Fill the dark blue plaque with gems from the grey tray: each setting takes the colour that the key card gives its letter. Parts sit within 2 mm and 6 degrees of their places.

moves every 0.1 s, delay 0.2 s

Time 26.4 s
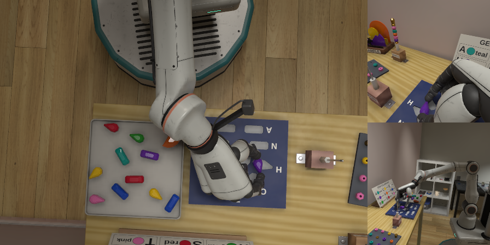C587 R544739236553584510519500402015t521541676i522592678m509563590r486559580l469559573e494661361

R503496499500483500500
R504499499501481500500
R505499498501480499500
R506499498501480499500
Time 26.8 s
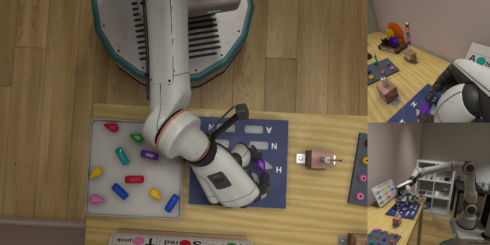C587 R545735236550585520537500407015t521541676i522592678m509564589r485561580l469559572e494662354

R506500499501481499500
R507500500500480500500
R507501500500480500500
R507501499501481499500
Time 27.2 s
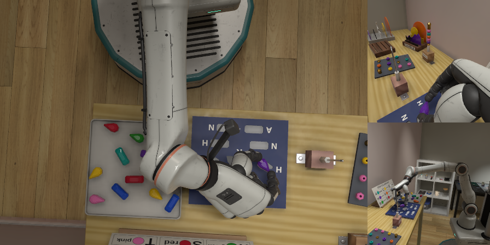C587 R547735236542584534563500422015t521541676i522592678m509564589r485561580l469559572e494667339

R506504499501480499500
R505505500501480500500
R505507501501482500500
R505507500501485500500
